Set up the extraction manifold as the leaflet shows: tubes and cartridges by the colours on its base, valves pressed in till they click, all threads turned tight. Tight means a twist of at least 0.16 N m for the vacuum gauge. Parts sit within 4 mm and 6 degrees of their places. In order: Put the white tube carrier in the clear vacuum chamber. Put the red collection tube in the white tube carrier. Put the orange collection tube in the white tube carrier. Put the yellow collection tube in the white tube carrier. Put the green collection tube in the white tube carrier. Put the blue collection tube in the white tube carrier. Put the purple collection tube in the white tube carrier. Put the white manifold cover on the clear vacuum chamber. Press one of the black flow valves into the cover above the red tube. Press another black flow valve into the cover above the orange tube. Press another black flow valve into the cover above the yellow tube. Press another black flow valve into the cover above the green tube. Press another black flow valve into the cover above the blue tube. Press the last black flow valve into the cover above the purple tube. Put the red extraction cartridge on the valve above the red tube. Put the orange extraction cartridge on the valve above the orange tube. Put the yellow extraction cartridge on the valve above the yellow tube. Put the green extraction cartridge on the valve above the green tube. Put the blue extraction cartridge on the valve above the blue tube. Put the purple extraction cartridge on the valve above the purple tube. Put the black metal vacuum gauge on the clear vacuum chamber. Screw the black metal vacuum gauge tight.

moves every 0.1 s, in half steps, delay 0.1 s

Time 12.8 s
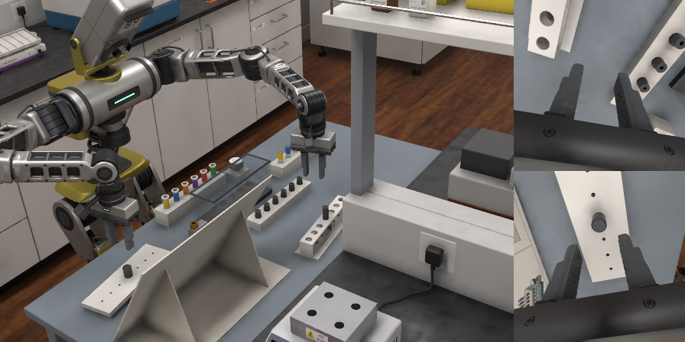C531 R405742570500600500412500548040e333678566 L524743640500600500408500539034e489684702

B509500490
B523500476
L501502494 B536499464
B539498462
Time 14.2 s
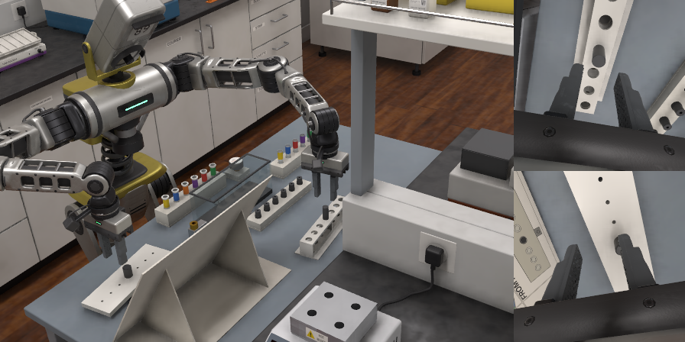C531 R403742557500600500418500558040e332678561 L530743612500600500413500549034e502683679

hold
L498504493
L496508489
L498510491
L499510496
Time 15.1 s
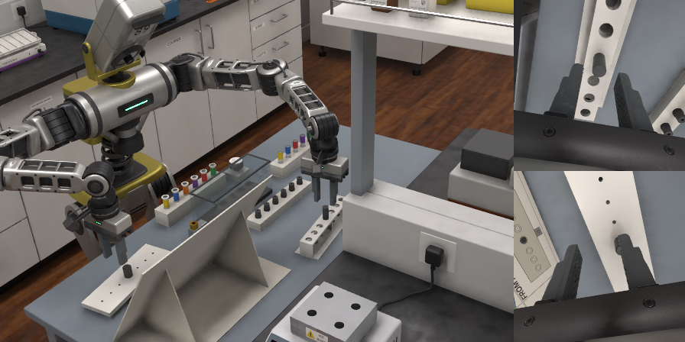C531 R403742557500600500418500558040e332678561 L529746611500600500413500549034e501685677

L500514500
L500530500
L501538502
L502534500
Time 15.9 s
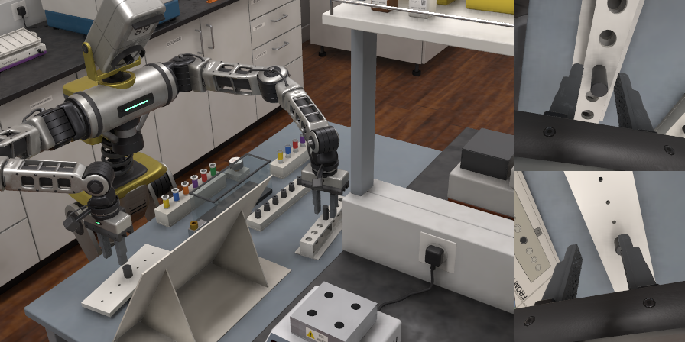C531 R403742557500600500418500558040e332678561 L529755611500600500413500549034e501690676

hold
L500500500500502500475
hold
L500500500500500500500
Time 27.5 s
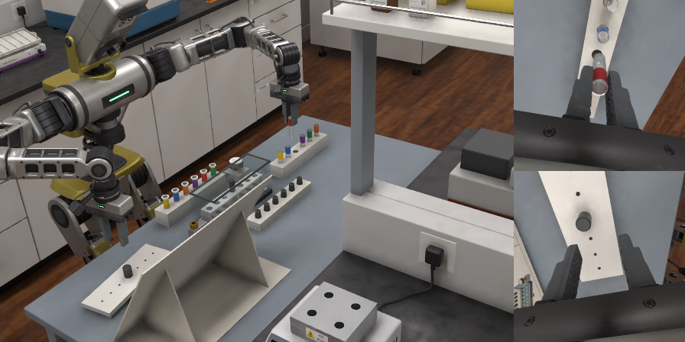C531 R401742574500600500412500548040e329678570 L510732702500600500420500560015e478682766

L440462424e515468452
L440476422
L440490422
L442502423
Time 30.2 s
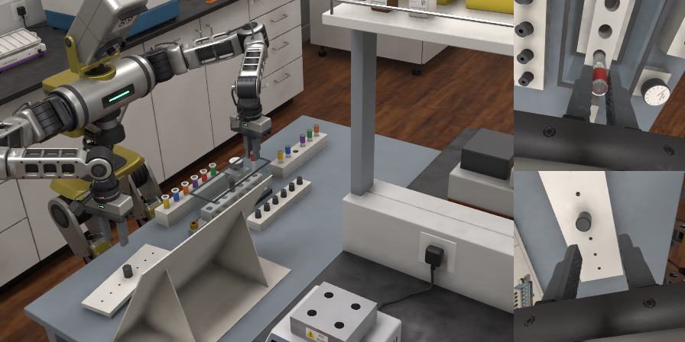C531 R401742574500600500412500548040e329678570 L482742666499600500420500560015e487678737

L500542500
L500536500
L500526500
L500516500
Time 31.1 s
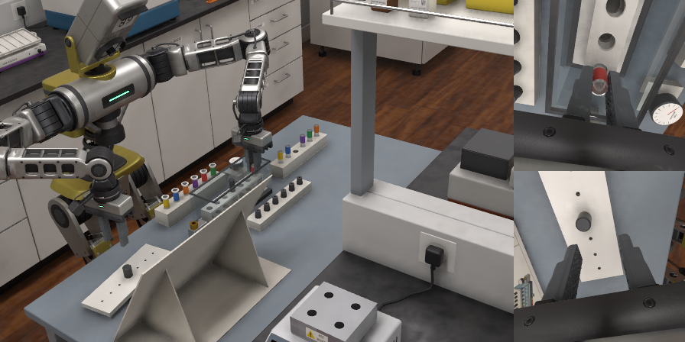C531 R401742574500600500412500548040e329678570 L482752666499600500420500560015e487682736

hold
hold
hold
L500498500
L500486500
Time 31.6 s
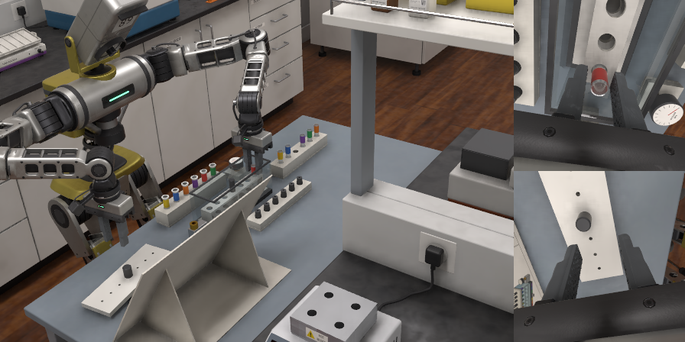C531 R401742574500600500412500548040e329678570 L482752666499600500420500560026e487683736

L500470500
L500456500
L501446502
L514446518
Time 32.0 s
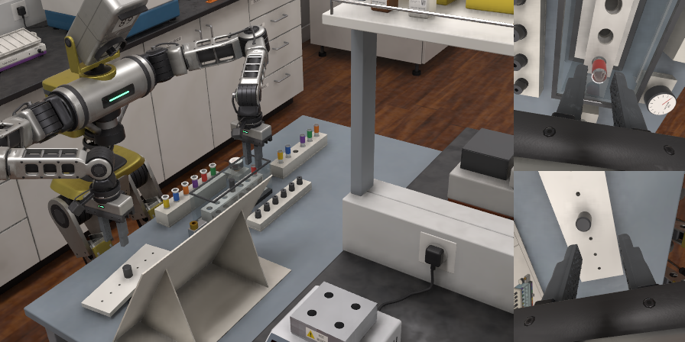C531 R401742574500600500412500548040e329678570 L482745666500600500420500560026e487680737

L528454538
L545466560e488492559
L560476578e483498572
L566486586e480508575
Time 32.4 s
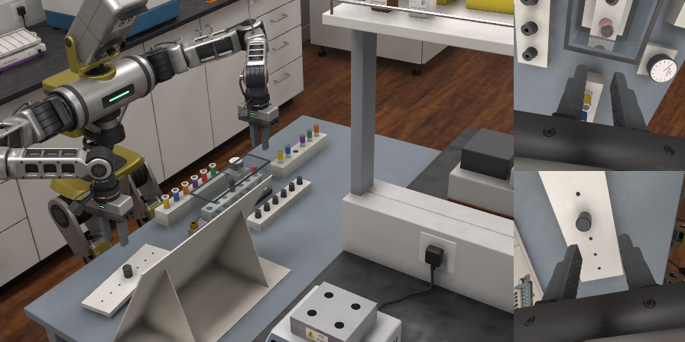C531 R401742574500600500412500548040e329678570 L490736675499600500420500560026e485677745

L568494586e479516569
L566502586e480518559
L566508586e479518553
L566514586e479516546
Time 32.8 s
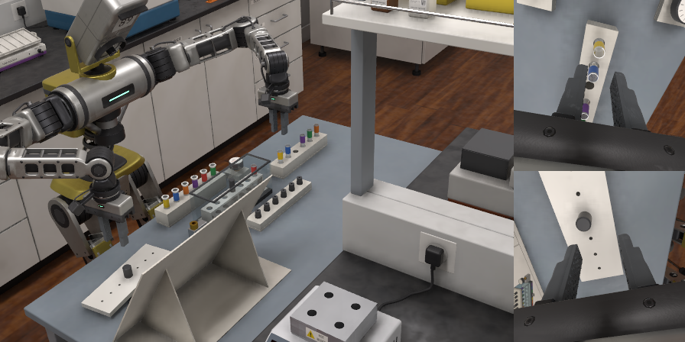C531 R401742574500600500412500548040e329678570 L504735694499600499420500560026e481680761

L568518586
L566520586
L566520586
L566522586
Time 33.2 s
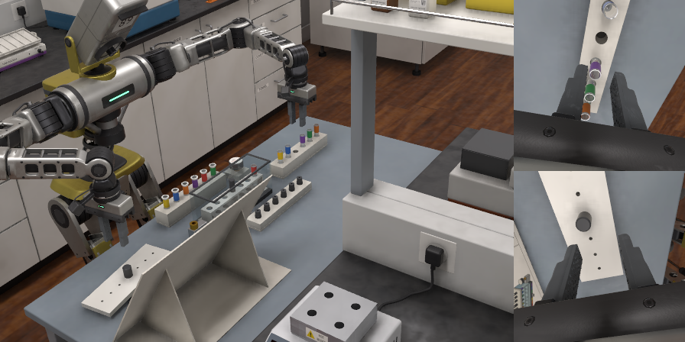C531 R401742574500600500412500548040e329678570 L518739712499600499420500560026e476684770

L563522583
L552522568
L538520548
L521518524
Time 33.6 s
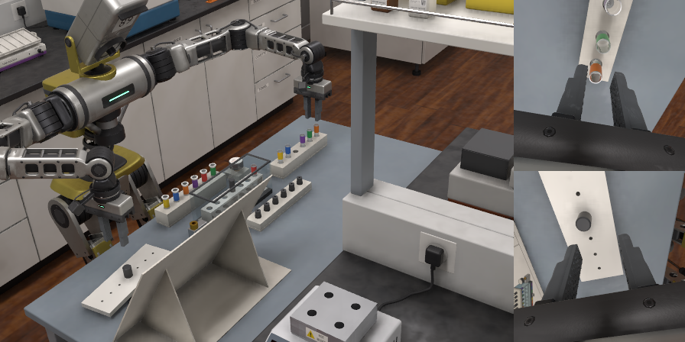C531 R401742574500600500412500548040e329678570 L531744729499600499420500560026e474687773

L506514508
L500508500
hold
hold
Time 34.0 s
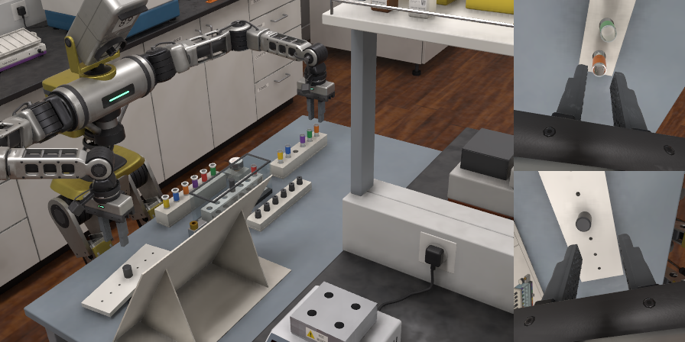C531 R401742574500600500412500548040e329678570 L532746730499600500420500560026e474687773

hold
L500512498
L500524498
L500532500
L500532500
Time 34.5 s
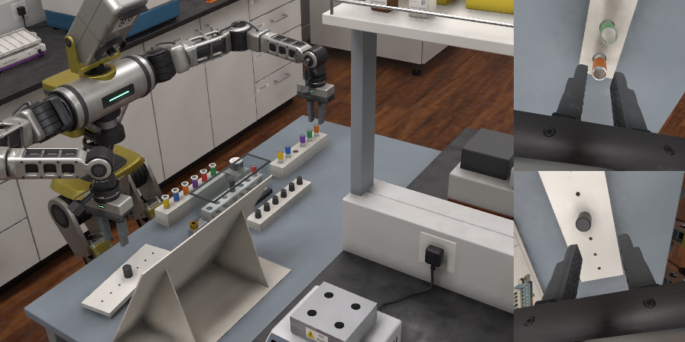C531 R401742574500600500412500548040e329678570 L532749730499600500420500560026e474688773

L500528500
L500520498
L500512500
hold
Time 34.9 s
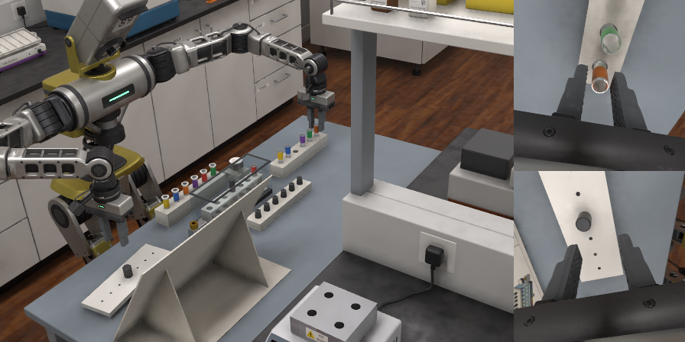C531 R401742574500600500412500548040e329678570 L532755730499600500420500560026e475689772

hold
L500498500500500500485
hold
hold
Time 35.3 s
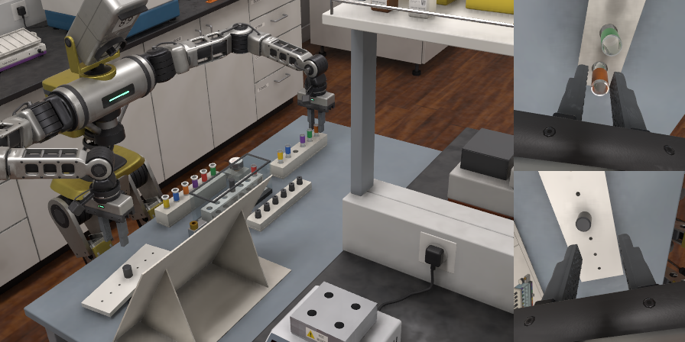C531 R401742574500600500412500548040e329678570 L532755730499600500420500560015e475689772

hold
L500498500500500500495
L500488500
L500472500
L500454500e495484503
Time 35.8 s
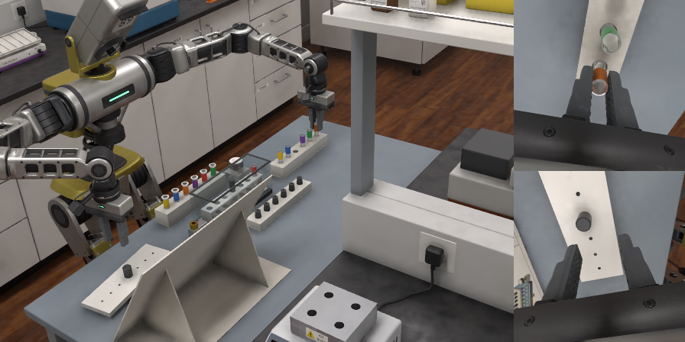C531 R401742574500600500412500548040e329678570 L532753730499600500420500560015e475689772

L499438498
L494428492
L487426485
L476428470
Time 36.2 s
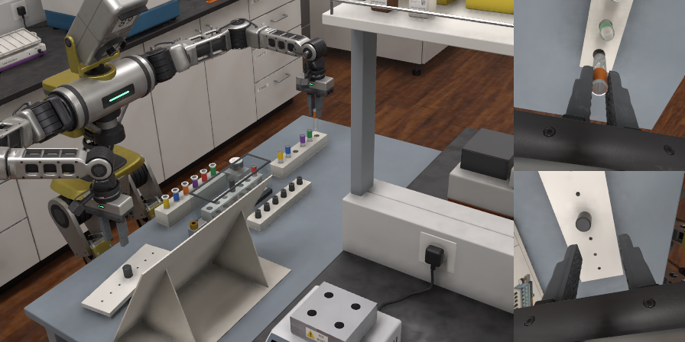C531 R401742574500600500412500548040e329678570 L531738729500600500420500560015e474685773

L464436452
L450446435
L441456420
L434466414e512474474
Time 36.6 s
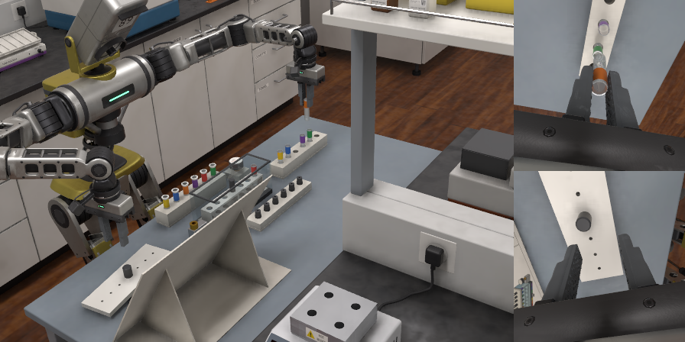C531 R401742574500600500412500548040e329678570 L522727718500600500420500560015e475683772

L433472412500500500500e516476467
L431478412e518478461
L431484412e519478455
L433488410e518474451
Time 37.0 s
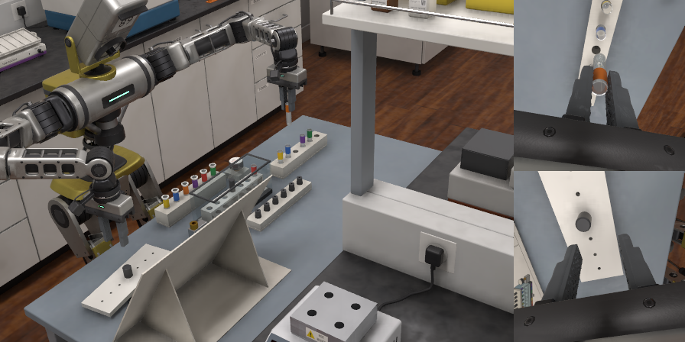C531 R401742574500600500412500548040e329678570 L508721699500600500420500560015e478678765

L433496410
L431504412
L431510412
L433520412
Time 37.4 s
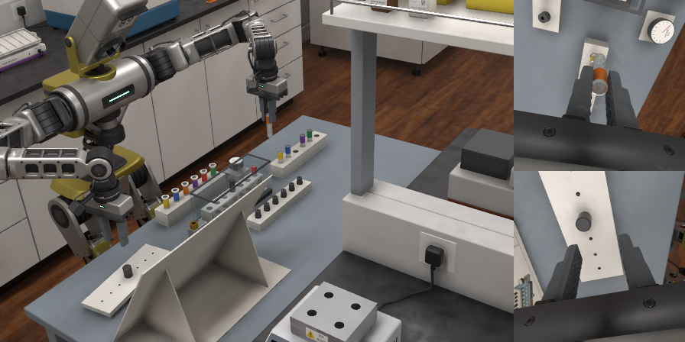C531 R401742574500600500412500548040e329678570 L493721680500600500420500560015e482673752

L438528415
L447540430e508496432
L458548445
L471552464
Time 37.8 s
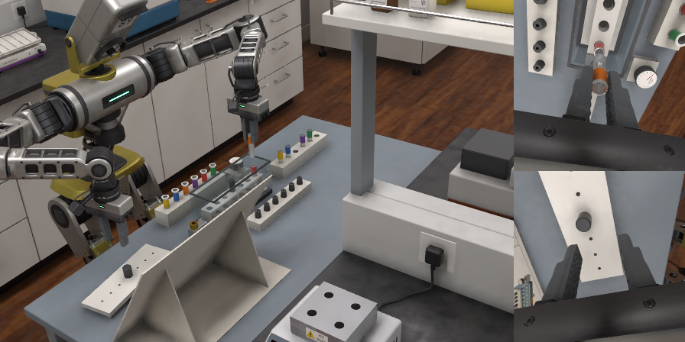C531 R401742574500600500412500548040e329678570 L481728663500600501420500560015e485671736

L482552479
L492544490
L499532498
L500518500
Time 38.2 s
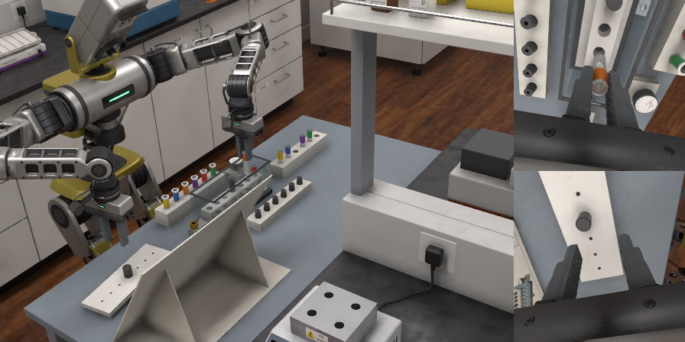C531 R401742574500600500412500548040e329678570 L477738659500600500420500560015e486675730

hold
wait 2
L502500500
L501504502
L501512502
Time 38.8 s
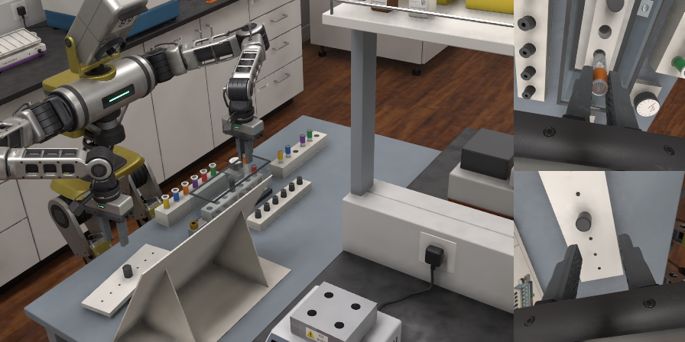C531 R401742574500600500412500548040e329678570 L477739659500600500420500560015e486676730

L500520500
L500530500
L500538500
L500540500
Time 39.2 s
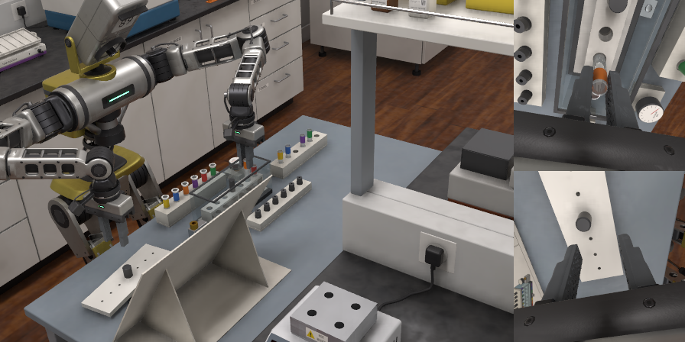C531 R401742574500600500412500548040e329678570 L477744659500600500420500560015e487678730

L500536500
L500528500
L500516500
L498508500
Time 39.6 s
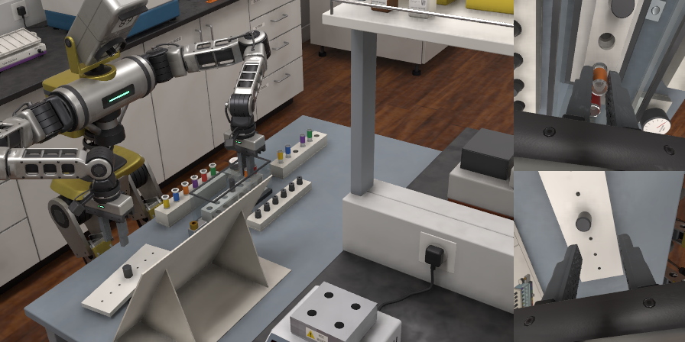C531 R401742574500600500412500548040e329678570 L478751659500600500420500560015e487681729

hold
L500500500
hold
L500500500500500500511
hold
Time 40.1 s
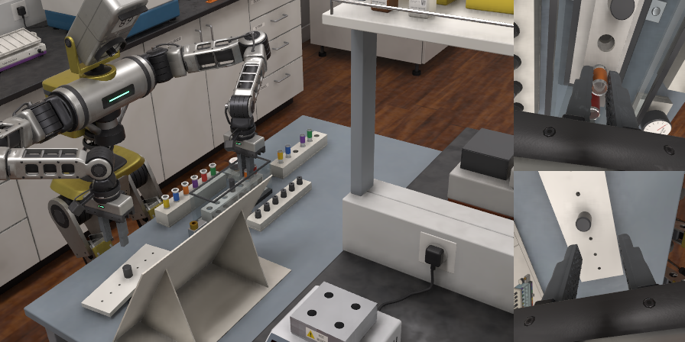C531 R401742574500600500412500548040e329678570 L477752659500600500420500560015e487682729

L500496500
L500482500
L503466503
L511450515e495472519
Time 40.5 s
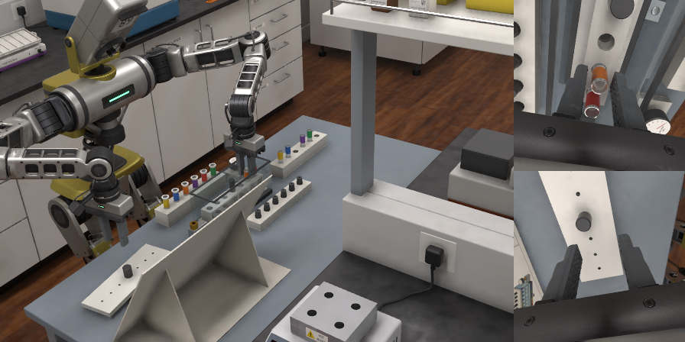C531 R401742574500600500412500548040e329678570 L477750659500600500420500560026e487681729

L526440531
L539444551
L552460566
L557482573
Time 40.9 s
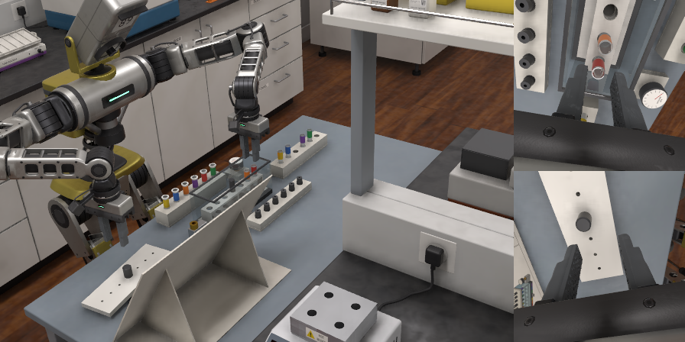C531 R401742574500600500412500548040e329678570 L482739665500600500420500560026e486676737

L557502573
L557518573
L555528571
L546534558
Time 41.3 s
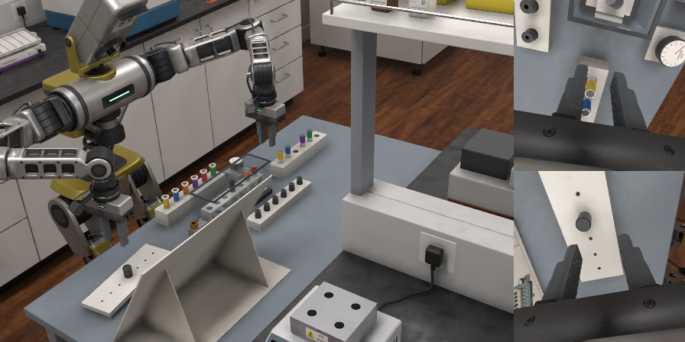C531 R401742574500600500412500548040e329678570 L494738681500600500420500560026e484679752

L531534540e492512525
L518528521e495502513
L507520506e500502502
L500510500
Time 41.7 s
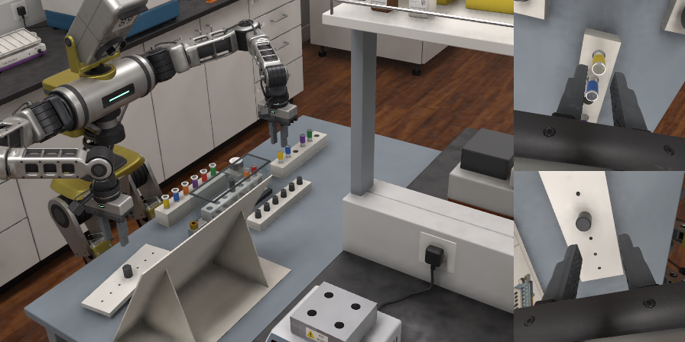C531 R401742574500600500412500548040e329678570 L502745690500600500420500560026e482682759

hold
hold
hold
L500512500
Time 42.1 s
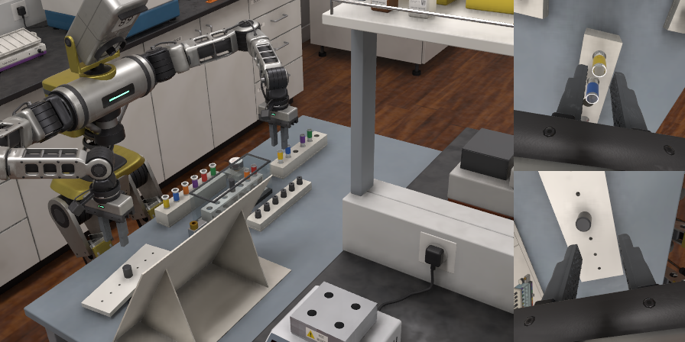C531 R401742574500600500412500548040e329678570 L502746690500600500420500560026e482683759

L500526500
L500534500
L500532500
L500526500
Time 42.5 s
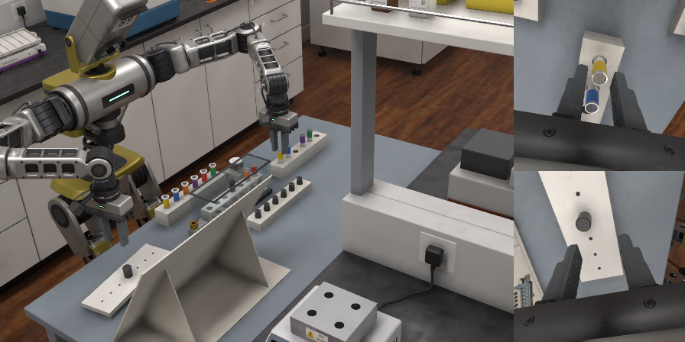C531 R401742574500600500412500548040e329678570 L502752690500600500420500560026e482684759

L500520500
L500512500
hold
hold
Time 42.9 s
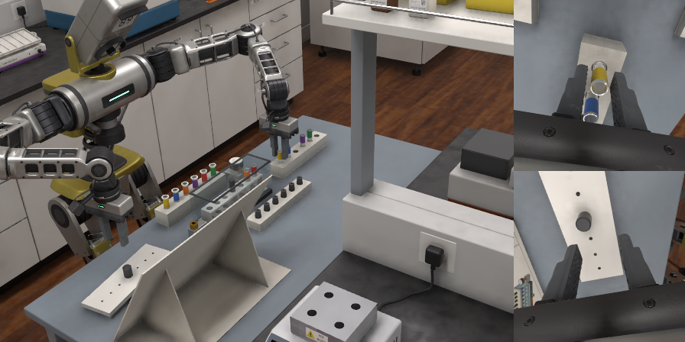C531 R401742574500600500412500548040e329678570 L502755690500600500420500560026e482686758

L500500498500500500485
hold
L500500500
hold
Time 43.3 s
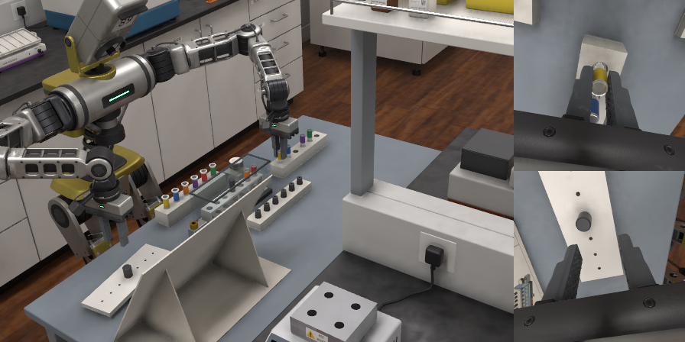C531 R401742574500600500412500548040e329678570 L502755690500600500420500560015e482686758

L500496500
L500484500500500500495
L500466500
L500444500
L499424496
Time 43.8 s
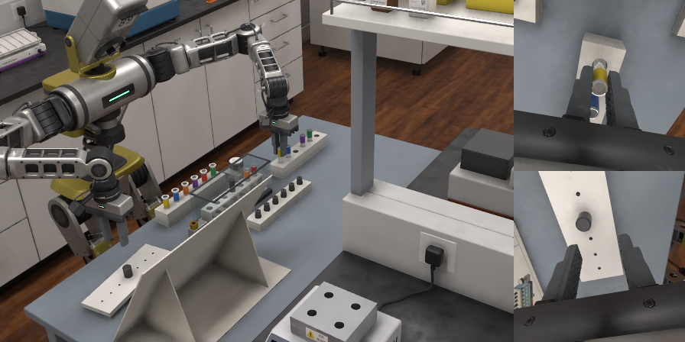C531 R401742574500600500412500548040e329678570 L502752690500600500420500560015e482685759

L496414481
L493412461e506458466
L485420435e512456441
L476430418e514460425
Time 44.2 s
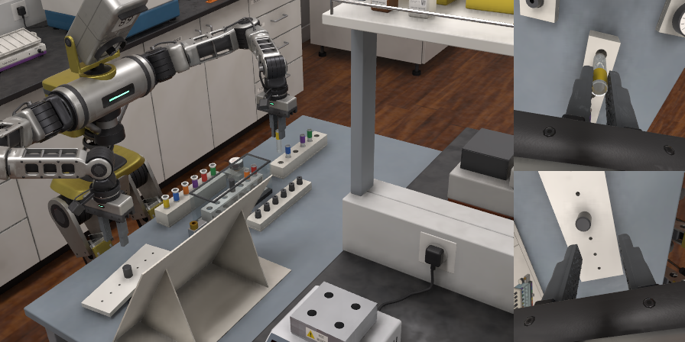C531 R401742574500600500412500548040e329678570 L501734686500600500420500560015e482679756

L465444414
L456458418
L446480425
L436504431
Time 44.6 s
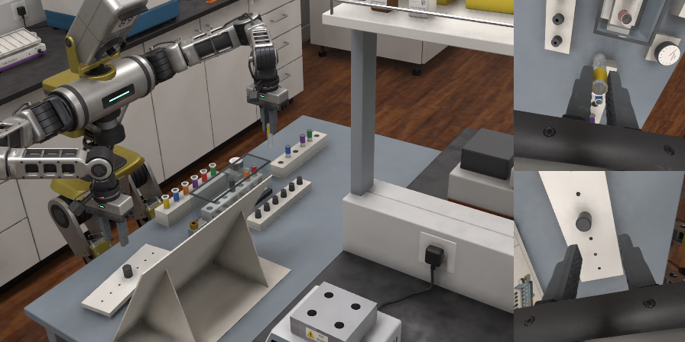C531 R401742574500600500412500548040e329678570 L494722669500600500420500560015e485671740

L428534442
L425556451e502506449
L435566464e501510459
L452562476
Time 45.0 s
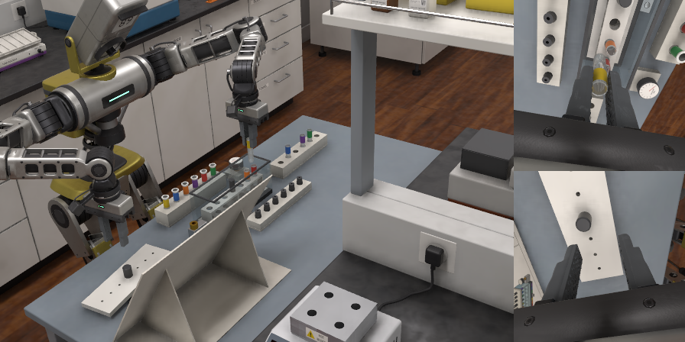C531 R401742574500600500412500548040e329678570 L479728656500600500420500560015e485671727

L474550490
L492536498
L500518500
L500506500
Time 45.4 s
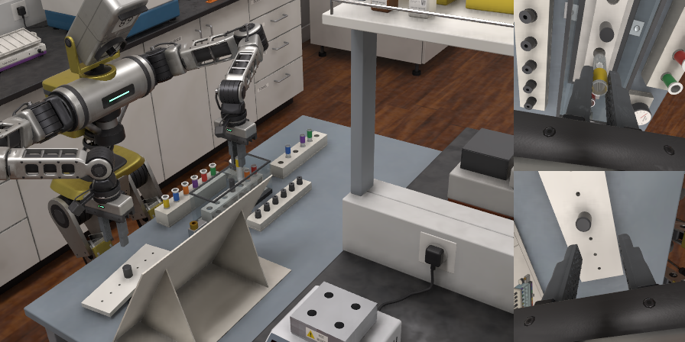C531 R401742574500600500412500548040e329678570 L473738652500600500420500560015e486674723

L500500500
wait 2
L500502500
L500504500
L500512500
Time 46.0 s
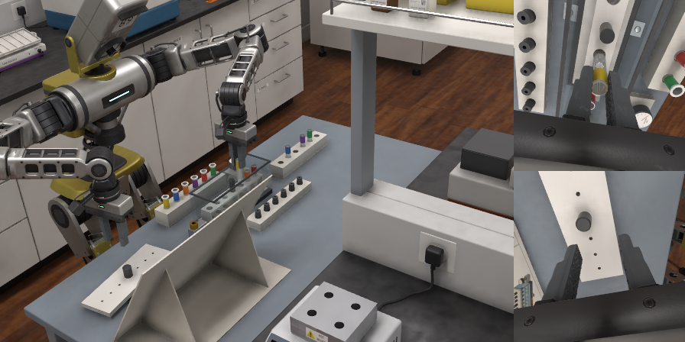C531 R401742574500600500412500548040e329678570 L473739652500600500420500560015e486674723

L500520500
L500530502
L500538500
L500542500
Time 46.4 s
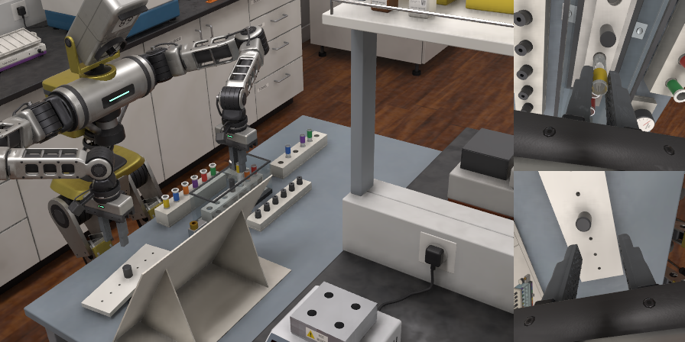C531 R401742574500600500412500548040e329678570 L473743653500600500420500560015e486676722

L500536500
L500526500
L500516500
L500508500
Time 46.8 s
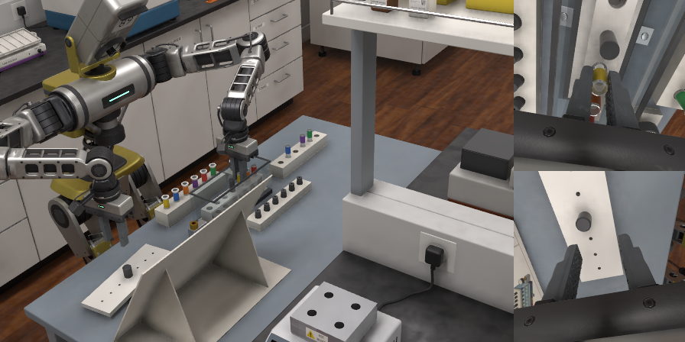C531 R401742574500600500412500548040e329678570 L473751653500600500420500560015e487680721

hold
hold
L500500500500500500511
hold
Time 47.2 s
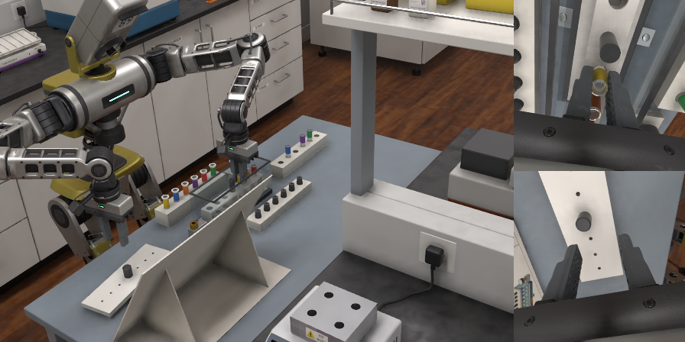C531 R401742574500600500412500548040e329678570 L473752653500600500420500560017e487680721

hold
hold
L500498502
L503488505
L508474510
